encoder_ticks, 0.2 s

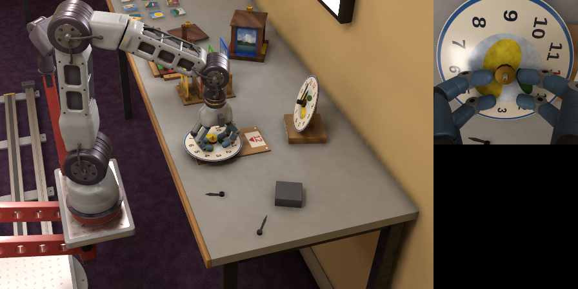R joints 18 -4 118 0 65 -23, 657 -116 27, 0 0 -100, 100 8 0, 28, tips 18 -22 130, 18 22 130, -18 21 130, -18 -21 131. Torso joints 94. Camera 249 -1426 1132, 23 74 -63, 96 -29 1
2258,2007,3394,2052,2791,1786,28,18,-22,130,18,22,130,-18,21,130,-18,-21,131,94

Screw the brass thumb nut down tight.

2246,2016,3385,2050,2787,1463,28,18,-22,131,18,22,130,-18,21,130,-18,-21,131,94
